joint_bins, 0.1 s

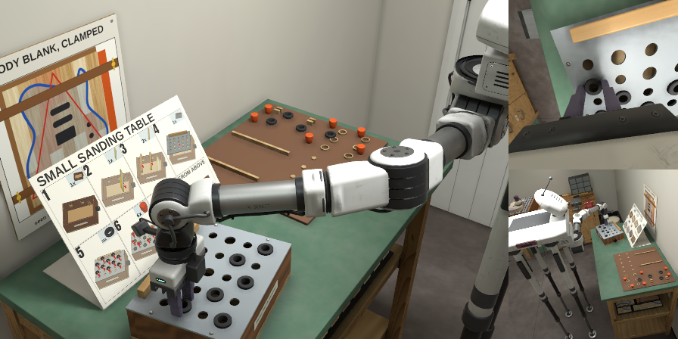R joints -91 98 102 58 76 84 23, 547 587 962, 0 -1 -100, 20 -98 1, 31. Torso joints 687. Base. Camera 19 1117 1758, 47 -68 -57, -82 -57 0

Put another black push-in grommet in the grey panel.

128 128 128 128 128 128 128 49 128 128 128 128
